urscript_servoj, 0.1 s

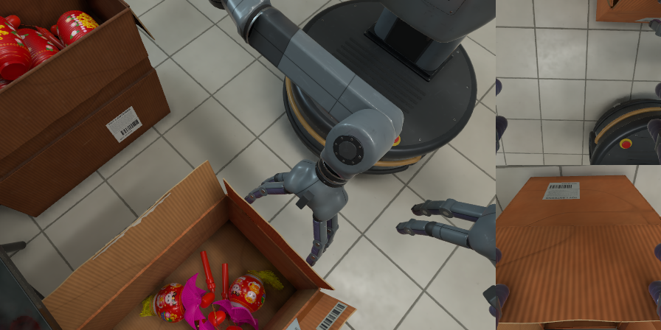R joints 72 15 -88 103 48 -91 -3, 624 123 428, 41 -1 -91, 0 100 -1, 151, tips 22 -87 176, 22 87 176, -22 87 176, -22 -88 176. L joints 38 71 -19 127 90 -115 136, 508 359 583, 0 0 -100, 0 -100 0, 151, tips 22 88 176, 22 -88 176, -22 -88 176, -22 88 176. Torso joints 137. Camera 794 147 1121, -27 -23 -93, -71 70 3
servoj([1.2607, 0.2600, -1.5328, 1.7930, 0.8439, -1.5804, -0.0522]) # right
rq_move(0) # right
set_thumb([0.022, -0.087, 0.176]) # right
set_index([0.022, 0.087, 0.176]) # right
set_middle([-0.022, 0.087, 0.176]) # right
set_ring([-0.022, -0.088, 0.176]) # right
servoj([0.6613, 1.2447, -0.3269, 2.2138, 1.5731, -2.0101, 2.3724]) # left
rq_move(0) # left
set_thumb([0.022, 0.088, 0.176]) # left
set_index([0.022, -0.088, 0.176]) # left
set_middle([-0.022, -0.088, 0.176]) # left
set_ring([-0.022, 0.088, 0.176]) # left
set_torso([0.137])

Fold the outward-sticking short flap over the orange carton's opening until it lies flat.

servoj([1.2711, 0.2112, -1.4929, 1.6144, 0.9207, -1.5288, -0.1760]) # right
set_ring([-0.022, -0.087, 0.176]) # right
servoj([0.6604, 1.2450, -0.3266, 2.2130, 1.5736, -2.0093, 2.3716]) # left
